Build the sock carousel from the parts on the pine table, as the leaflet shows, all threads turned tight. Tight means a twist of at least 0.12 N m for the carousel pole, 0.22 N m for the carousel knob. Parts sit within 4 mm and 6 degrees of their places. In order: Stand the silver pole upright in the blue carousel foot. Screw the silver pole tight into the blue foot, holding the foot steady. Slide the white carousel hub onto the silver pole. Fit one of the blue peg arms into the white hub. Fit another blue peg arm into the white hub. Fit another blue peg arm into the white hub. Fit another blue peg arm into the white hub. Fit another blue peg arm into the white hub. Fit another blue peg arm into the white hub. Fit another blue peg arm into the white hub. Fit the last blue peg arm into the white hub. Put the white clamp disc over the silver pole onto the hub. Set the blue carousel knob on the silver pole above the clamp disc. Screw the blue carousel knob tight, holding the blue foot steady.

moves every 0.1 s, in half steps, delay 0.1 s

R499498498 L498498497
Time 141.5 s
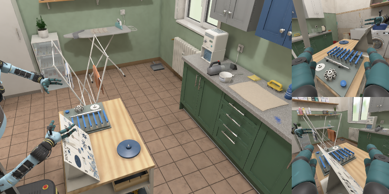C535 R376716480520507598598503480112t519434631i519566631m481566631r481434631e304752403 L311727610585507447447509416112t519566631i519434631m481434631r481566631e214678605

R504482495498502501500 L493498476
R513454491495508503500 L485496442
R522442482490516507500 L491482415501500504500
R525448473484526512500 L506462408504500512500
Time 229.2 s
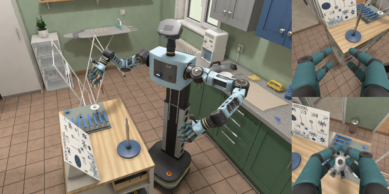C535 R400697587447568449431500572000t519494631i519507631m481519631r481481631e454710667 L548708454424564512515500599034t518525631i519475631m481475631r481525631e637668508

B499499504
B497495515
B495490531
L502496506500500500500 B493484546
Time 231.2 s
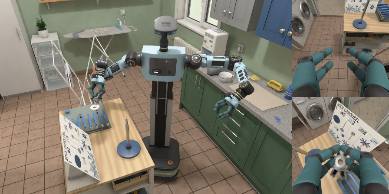C535 R417697531484568428402500521000t519494631i519507630m481519631r481481631e417710630 L614708503431564468458500591034t518525631i519475631m481475631r481525631e657668594

B479479573
B479478575
Ri500496499 B480479572
B482482566
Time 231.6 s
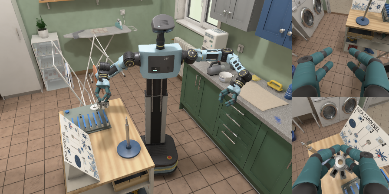C535 R431697519499568426400500501000t519494631i519507630m481519631r481481631e411710615 L630708532439564454440500580034t518525631i519475631m481475631r481525631e653668628

B485485555
B488489541
B493493525
B497497511
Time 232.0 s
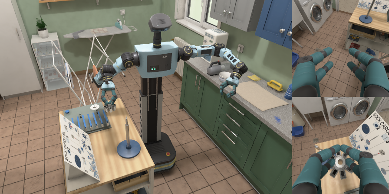C535 R442697512510568427401500486000t519494631i519507631m481519631r481481631e409710603 L637707554446564446429500570034t518525631i519475631m481475631r481525631e646668655

hold
hold
hold
hold
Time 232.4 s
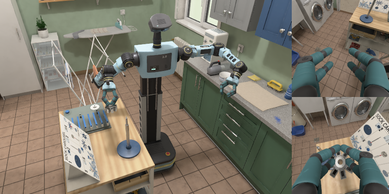C535 R444697511511568427401500485000t519494631i519507631m481519631r481481631e409710601 L638708554447565445428500570034t518525631i519475631m481475631r481525631e645668658

hold
hold
hold
hold
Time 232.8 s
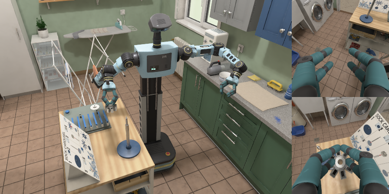C535 R443697511511568427401500485000t519494631i519507631m481519631r481481631e409710601 L638708555447564445428500570034t518525631i519475631m481475631r481525631e645668658

R503500500
R523500491500498500500
R545502478500494500500
R564502466500492500500
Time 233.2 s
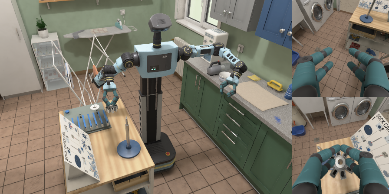C535 R445697510511568427401500485000t519494631i519507631m481519631r481481631e409709601 L638708555447564445428500570034t518525631i519475631m481475631r481525631e645668658

R573502461500492500500
R574502462499492498500
R574502462499490498500i500497498
R573500465499490498500e485420447
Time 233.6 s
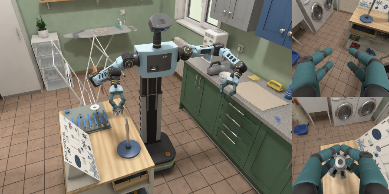C535 R458698503514568428402500481000t519494631i519507631m481519631r481481631e406701592 L638708554447565445428500570034t518525631i519475631m481475631r481525631e645668658

R567500467499490498500e487408448
R545500478
hold
hold
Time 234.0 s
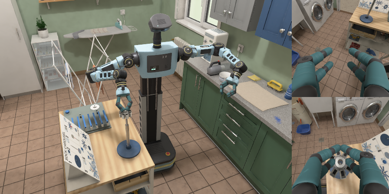C535 R468698498517568429403500476000t519494631i519507630m481519631r481481631e403687583 L638708555447565445428500570034t518525631i519475631m481475631r481525631e645668658

hold
hold
hold
hold
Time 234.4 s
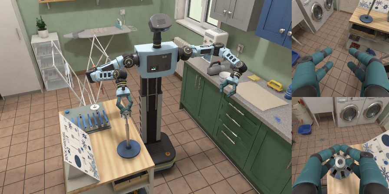C535 R469698498518568429403500476000t519494631i519507630m481519631r481481631e403687583 L638708555447564445428500570034t518525631i519475631m481475631r481525631e645668658

hold
R500500503
R498504504
R498508504
R498512504501500502500
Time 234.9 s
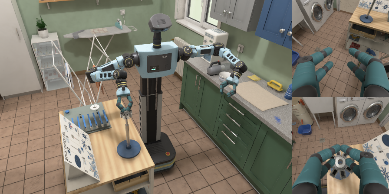C535 R469698498518568429403500476000t519494631i519507630m481519631r481481631e403687583 L638708555447564445428500570034t518525631i519475631m481475631r481525631e645668658

R500512503
R498512501
R498510501
R497510502
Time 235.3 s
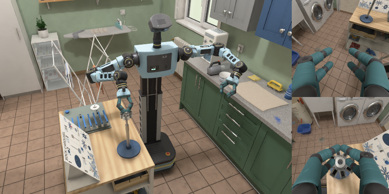C535 R469701498518568429403500476000t519494631i519507630m481519631r481481631e403687583 L638708555447564445428500570034t518525631i519475631m481475631r481525631e645668658

R498510504i500496499
R498512504
R498512504
R498512504
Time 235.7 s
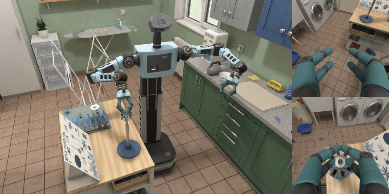C535 R469703498518568429403500476000t519494631i519507631m481519631r481481631e403688584 L638708555447564445428500570034t518525631i519475631m481475631r481525631e645668658

R498510504
hold
hold
hold
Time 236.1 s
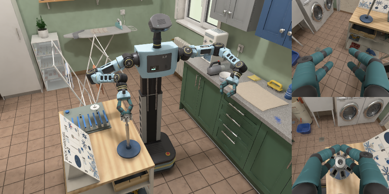C535 R469704498518568429403500476000t519494631i519507631m481519631r481481631e404690584 L638708555447564445428500570034t518525631i519475631m481475631r481525631e645668658

R498498501
hold
hold
hold
hold
